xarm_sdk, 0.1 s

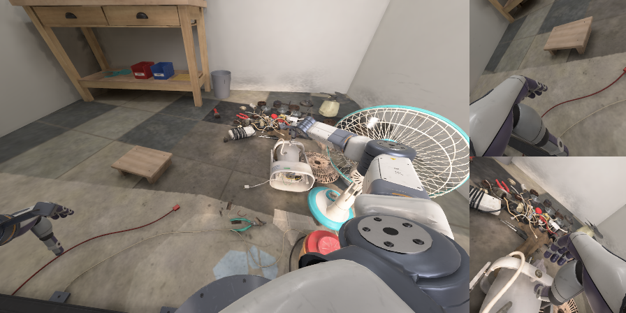R 611 -705 242, 20 -16 -97, 75 -61 25, 49, tips 14 15 124, 21 79 125, 4 79 125, -12 79 122, -27 82 109. L 520 278 331, 0 0 -100, -100 0 0, 96, tips 15 12 123, 21 -106 124, 4 -106 125, -13 -107 122, -28 -104 102. Base. Head -30 42. Camera 122 -42 772, 64 -37 -67, -50 -87 0
right.set_servo_cartesian([611.5, -704.8, 242.2, 165.3, -0.1, 50.6])
right.set_gripper_position(432)
right.move_thumb(14.5, 14.8, 123.8)
right.move_index(21.0, 78.6, 125.2)
right.move_middle(4.1, 78.6, 124.8)
right.move_ring(-12.4, 79.4, 121.7)
right.move_little(-27.1, 81.5, 109.3)
left.set_servo_cartesian([519.8, 277.5, 330.8, 180.0, 0.0, -90.0])
left.set_gripper_position(850)
left.move_thumb(15.0, 12.0, 123.1)
left.move_index(21.1, -105.7, 124.2)
left.move_middle(4.0, -106.2, 125.3)
left.move_ring(-12.6, -106.9, 121.5)
left.move_little(-28.1, -104.4, 102.2)
base.move(0.0, 0.0, 0.0)
head.move(-29.9, 42.1)

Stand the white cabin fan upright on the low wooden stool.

right.set_servo_cartesian([611.6, -712.4, 238.3, 165.0, 0.0, 50.5])
right.set_gripper_position(436)
right.move_thumb(14.6, 14.5, 123.8)
right.move_index(21.0, 78.8, 125.2)
right.move_middle(4.1, 78.8, 124.9)
right.move_ring(-12.4, 79.3, 121.7)
right.move_little(-27.1, 81.4, 109.3)
left.set_servo_cartesian([519.8, 277.6, 330.7, 180.0, 0.0, -90.0])
head.move(-29.8, 42.0)
